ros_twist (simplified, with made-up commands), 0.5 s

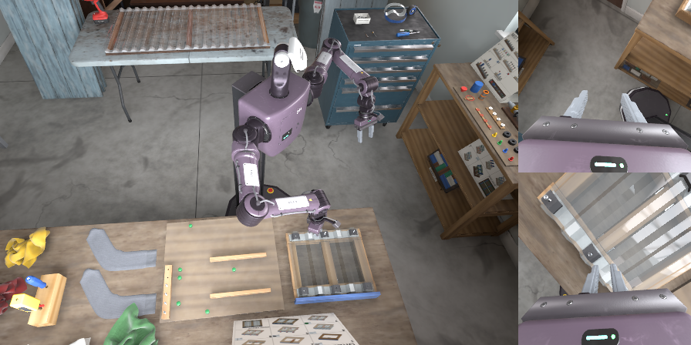R 460 -166 102, 19 7 -98, 23 -97 -2, 21. L 356 388 203, 35 -12 -93, -34 -94 -1, 62. Base. Camera 621 -800 1404, -37 44 -82, 76 65 2

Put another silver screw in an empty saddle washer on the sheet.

right_twist: {linear: {x: -0.117, y: -0.199, z: 0.000}, angular: {x: -0.02, y: 0.00, z: -0.15}}
right_gripper: {position: 0.021}
left_twist: {linear: {x: -0.001, y: -0.002, z: 0.001}, angular: {x: 0.00, y: 0.00, z: 0.00}}
left_gripper: {position: 0.062}
cmd_vel: {linear: {x: 0.000, y: 0.000}, angular: {z: 0.000}}
